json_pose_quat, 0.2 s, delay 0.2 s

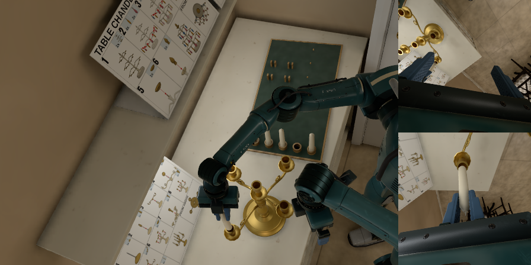R 619 -23 361, 8 24 -97, -95 31 0, 17. L 398 122 582, 0 0 -100, 0 100 0, 110. Base. Camera 525 443 1626, 7 -52 -85, -95 22 -21
{"right": {"position": [0.619, -0.023, 0.361], "rotation": [0.106, -0.581, 0.803, 0.075], "gripper": 0.017}, "left": {"position": [0.398, 0.122, 0.582], "rotation": [0.000, 0.000, 1.000, 0.000], "gripper": 0.110}, "base": [0.000, 0.000, 0.000]}

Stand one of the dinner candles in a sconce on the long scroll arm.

{"right": {"position": [0.618, -0.022, 0.358], "rotation": [0.104, -0.582, 0.803, 0.071], "gripper": 0.000}}
